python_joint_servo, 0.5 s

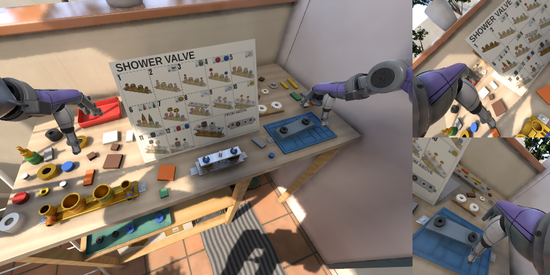R joints 126 62 -119 81 99 -31 -2, 602 -359 85, 0 0 -100, 95 31 0, 63, tips 15 -9 124, 15 97 126, 6 43 74, -10 40 66. L joints 79 83 -49 134 59 -71 53, 445 285 178, 0 0 -100, -100 0 0, 96, tips 15 12 123, 21 -106 124, 4 -106 125, -13 -107 122. Torso joints 396. Base. Head 0 52. Camera 173 0 488, 62 0 -78, 0 -100 0
right.servo_j([2.202, 1.081, -2.080, 1.415, 1.723, -0.546, -0.038])
right.gripper.move(0.063)
right.move_thumb(0.015, -0.009, 0.124)
right.move_index(0.015, 0.097, 0.126)
right.move_middle(0.006, 0.043, 0.074)
right.move_ring(-0.010, 0.040, 0.066)
left.servo_j([1.373, 1.445, -0.847, 2.340, 1.023, -1.233, 0.933])
left.gripper.move(0.096)
left.move_thumb(0.015, 0.012, 0.123)
left.move_index(0.021, -0.106, 0.124)
left.move_middle(0.004, -0.106, 0.125)
left.move_ring(-0.013, -0.107, 0.122)
torso.move(0.396)
base.move(0.000, 0.000, 0.000)
head.move(0.001, 0.902)

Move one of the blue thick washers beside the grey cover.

right.servo_j([2.264, 1.100, -2.112, 1.553, 1.561, -0.563, 0.167])
right.gripper.move(0.040)
right.move_thumb(0.016, 0.006, 0.121)
right.move_index(0.016, 0.075, 0.107)
right.move_ring(-0.010, 0.041, 0.066)
